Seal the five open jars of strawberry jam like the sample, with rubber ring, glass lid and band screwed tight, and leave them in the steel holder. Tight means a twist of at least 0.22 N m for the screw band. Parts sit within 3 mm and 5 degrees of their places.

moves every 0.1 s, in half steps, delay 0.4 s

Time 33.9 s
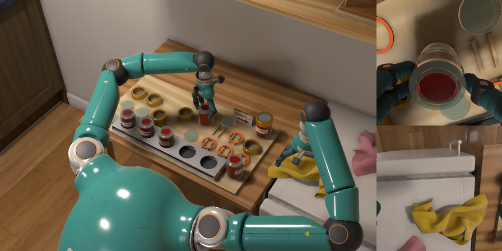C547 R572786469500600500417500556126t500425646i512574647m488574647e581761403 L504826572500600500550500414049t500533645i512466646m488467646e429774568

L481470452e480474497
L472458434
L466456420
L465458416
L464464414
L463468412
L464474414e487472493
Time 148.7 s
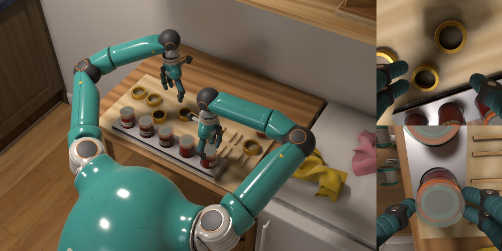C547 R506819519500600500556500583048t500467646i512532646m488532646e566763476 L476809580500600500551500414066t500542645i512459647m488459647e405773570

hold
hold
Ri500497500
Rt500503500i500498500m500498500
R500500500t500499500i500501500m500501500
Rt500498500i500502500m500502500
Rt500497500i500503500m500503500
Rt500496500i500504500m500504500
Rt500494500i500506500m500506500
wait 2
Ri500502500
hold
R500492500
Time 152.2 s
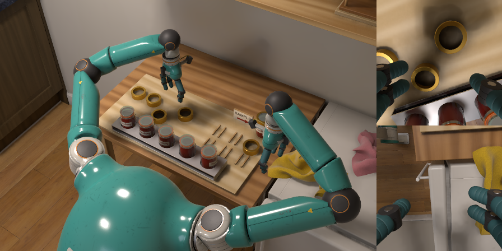C547 R553793483500600500556500583063t500459646i512540646m488540647e584761424 L476810580500600500551500414066t500542645i512459647m488459647e405773570

R529500478
R512500493
hold
hold
L503504500
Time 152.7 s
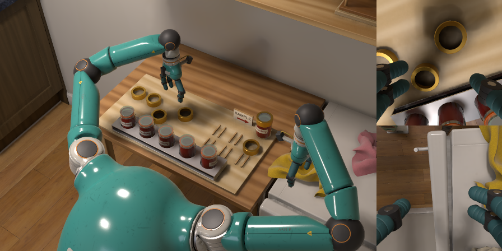C547 R570792471500600500556500583063t500459646i512540646m488540647e583765406 L476809580500600500551500414066t500542645i512459647m488459647e405773570

L512524499500496500500
L522544499500484500500
L523544500500450500500
L517532499500416500500
L513526500500402500500
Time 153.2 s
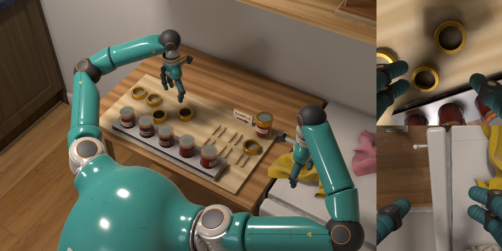C547 R570792471500600500556500583063t500459646i512540646m488540647e583765405 L476810581500600500552500414066t500542645i512459647m488459647e405774570

L513528500500400500500
L516534501499414498500
R500500500 L519542498499436498500e510506503
Re496496495 L516542498500466500500e509510498
L510534500502488499500
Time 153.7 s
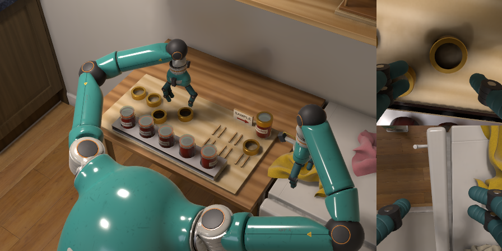C547 R570792471500600500556500583063t500459646i512540646m488540647e583765405 L481820580499600500592501462066t500542645i512459647m488459647e409777571

L506520501502498499500
hold
hold
hold
L499516498
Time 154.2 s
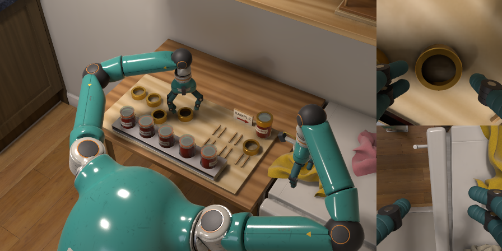C547 R570792471500600500556500583063t500459646i512540646m488540647e582764404 L485830580500600500600500501066t500542645i512459647m488459647e411780571

L499530498
L499530498
L500522500
hold
L500504500
L500500500
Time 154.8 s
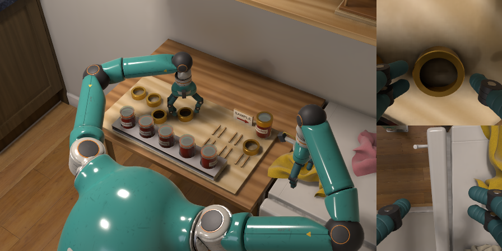C547 R570792471500600500556500583063t500459646i512540646m488540647e582764404 L485834580500600500600500501066t500542645i512459647m488459647e411782572

hold
Lt500496500i500504500m500504500
Lt500488500i500512500m500512500
Lt500488500i500512500
Lt500497500i500503500m500503500
Lt500485497i500510498m500510498
Lt500472492i500520495m500520495
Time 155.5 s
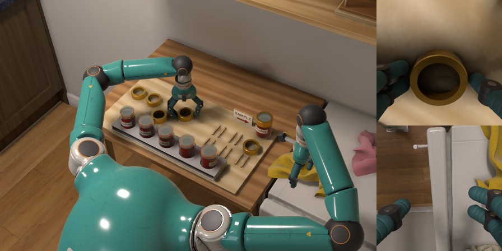C547 R570792471500600500556500583063t500459646i512540646m488540647e582764404 L485837580500600500600500501066t500542645i512459647m488459647e410784572

Lt500466488i500526493m500525493
Lt500468488m500525493
Lt500466487i500529492m500528492
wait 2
L500488500
L502474496500496500500
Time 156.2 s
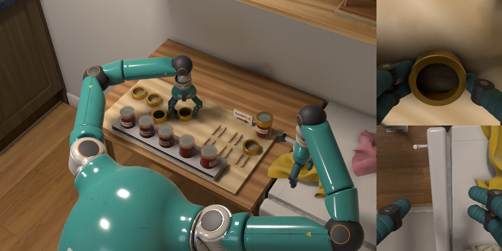C547 R570792471500600500556500583063t500459646i512540646m488540647e582764404 L485837580500600500600500501050t500533645i512465647m488466647e410784572

L507452480500470500500
L512438460500444500500
L519434440500430500500
L526444425497424500500
L528450418497422500500e531464491
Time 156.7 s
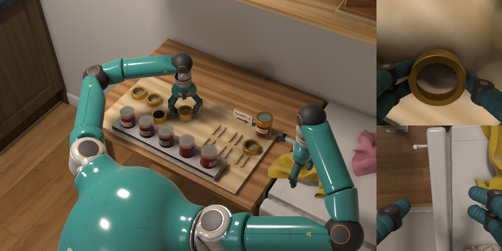C547 R570792471500600500556500583063t500459646i512540646m488540647e582764404 L485833579500600500600500505050t500533645i512466647m488466647e411782572

L528456415498422501500e534460489
L529460412498422501500
L529464410497420500500
L529466410499422498500
L531470408497422500500
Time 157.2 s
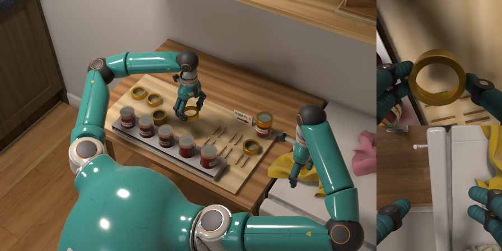C547 R570792471500600500556500583063t500459646i512540646m488540647e582764404 L491817561500600500575500566050t500533645i512466647m488466647e417774570

L531476408497422500500
L529484407498422501500
L527496416498428501500e545464470
L523510432497438500500
L512524460499462498500
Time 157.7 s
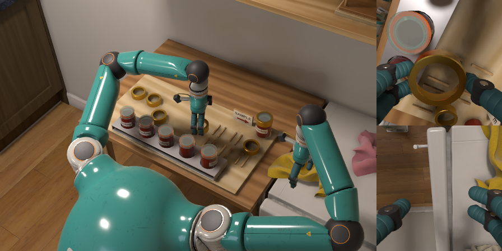C547 R570792471500600500556500583063t500459646i512540646m488540647e582764404 L499808536500600500511500599050t500533645i512466647m488466647e429764565

L503532485500484500500
L500522500
hold
L500500500499500498500
L500500500
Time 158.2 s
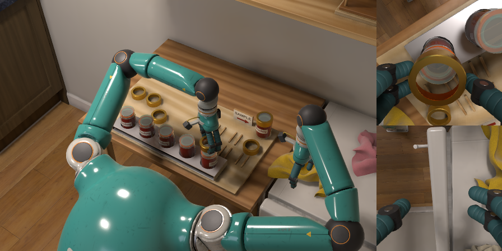C547 R570792470500600500556500583063t500459646i512540646m488540647e582764404 L505810519500600501460500592050t500533645i512466647m488466647e441757559

hold
hold
hold
L500502500
L500508500
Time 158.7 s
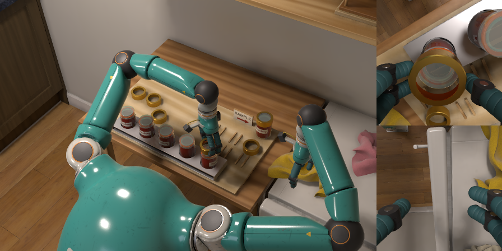C547 R570792471500600500556500583063t500459646i512540646m488540647e582764404 L505812519501600500459500591050t500533645i512466647m488466647e441758559

L500512500
L500512500
L500510500
L500510500
L500512500
L500512500
L500512500
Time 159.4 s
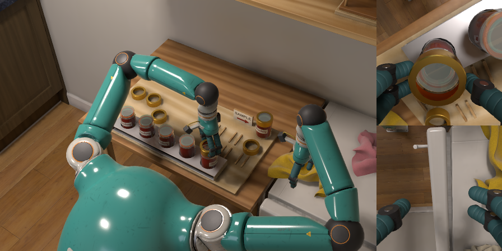C547 R570792471500600500556500583063t500459646i512540646m488540647e582764404 L505814519500600500459500591050t500533645i512466647m488466647e441759560

L500510500
L500508500
L500506500
L500500500
hold
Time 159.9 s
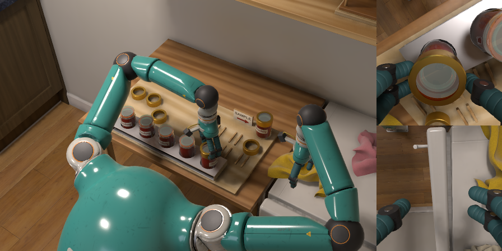C547 R570792471500600500556500583063t500459646i512540646m488540647e582764404 L505818519501600500459500591050t500533645i512466647m488466647e441761560

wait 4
L500502500500550500500
L500502500500600500500
L503502500502618499500
L502502499502618499500
L502502499502618499500
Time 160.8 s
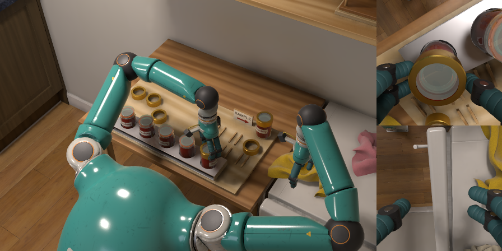C547 R570792471500600500556500583063t500459646i512540646m488540647e582764404 L505818519500600500464500593050t500533645i512465647m488466647e441761560

L502502499502620499500
L502502499502620499500
L502504499502618499500
L500502500502618499500e506514501
L499502498502620499500
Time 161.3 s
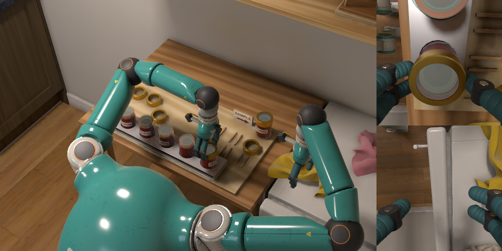C547 R570792471500600500556500583063t500459646i512540646m488540647e582764404 L505818519500600499566500575050t500533645i512465647m488466647e443768562

L499504498502618499500
L499504498502620499500e506516501
L500502500502620499500e498494501
L500504500500620497500
L498504501500618497500e500512503
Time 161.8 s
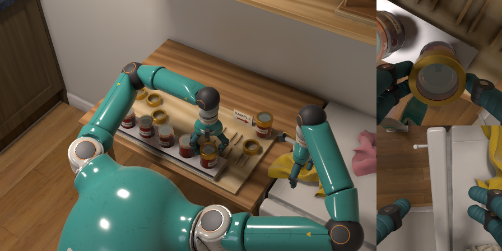C547 R570792470500600500556500583063t500459646i512540646m488540647e582764404 L505818518499600500596500473050t500533645i512465647m488466647e446773563

L498502501500618500500e494494502
L498502501500618500500
L498504501499620498500
L498502501499618498500e498502501
L498502501502620499500e494488499
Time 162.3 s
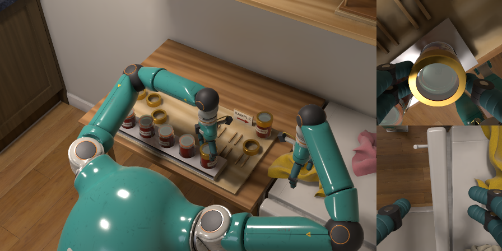C547 R570792470500600500556500583063t500459646i512540646m488540647e582764404 L505819518500600501518501402050t500533645i512466647m488466647e446776563

L498504501502620499500
L500504500500620500500
L501502502500618500500e498500501
L500502503502610499500e499492498
L498502501502570499500
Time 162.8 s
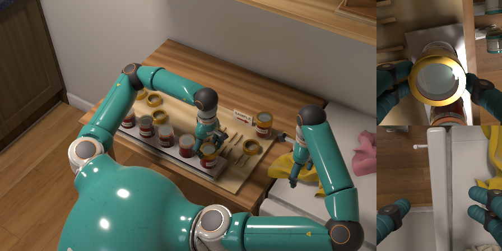C547 R570792471500600500556500583063t500459646i512540646m488540647e582764404 L504819519500600501419501441050t500533645i512465647m488466647e445775563

L500502500500526500500
hold
hold
L500500500500500500500t500475493i500522495m500522495
Lt500491498i500508499m500508499
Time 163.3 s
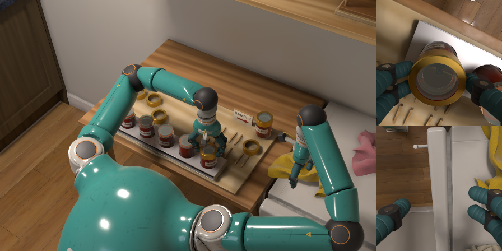C547 R570792470500600500556500583063t500459646i512540646m488540647e582764404 L504819519501600500403501523050t500533645i512465647m488466647e445776563

L501500502500498500500t500501500i500499500m500499500
L500500500500486500500t500502500i500498500m500498500
L500500500500450500500t500503500i500497500m500497500e494482499
L500500500500414500500t500503500i500496500m500496500
L499498498500398500500t500506500i500494500m500495500
L499500498498396501500t500506500i500497500
L500500497498394501500t500504501
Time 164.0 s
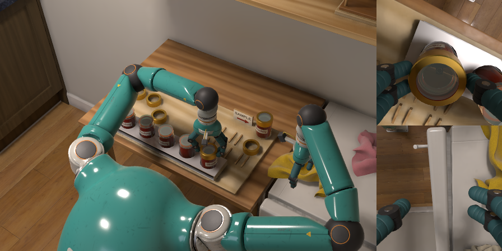C547 R570792471500600500556500583063t500459646i512540646m488540647e582764404 L504819519500600500401500515055t500536645i512463647m488464647e445776563

L502500499500394500500m500499500e495478496
L502500499500396500500
L500498497498396501500t500499500e492474496
L502498499497396500500
L502500499500396500500
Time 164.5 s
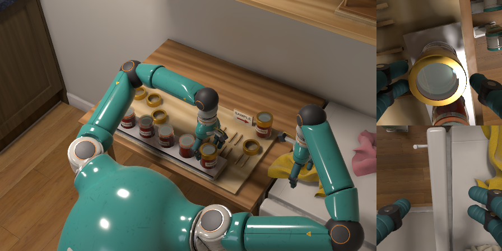C547 R570792471500600500556500583063t500459646i512540646m488540647e582764404 L504819519500600500431500428067t500543645i512459647m488459647e444771563

L502502499500394500500
L503500500500394500500e497476492
L501500502498396501500
L501498502498396501500
L501500502500396500500e492476493
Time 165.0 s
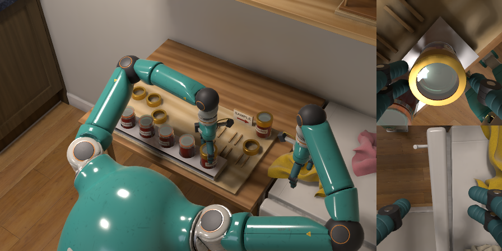C547 R570792471500600500556500583063t500459646i512540646m488540647e582764404 L505819518500600500522500402066t500542646i512459647m488459647e443765561

L501500502500402500500
L500500500500438500500
hold
hold
hold
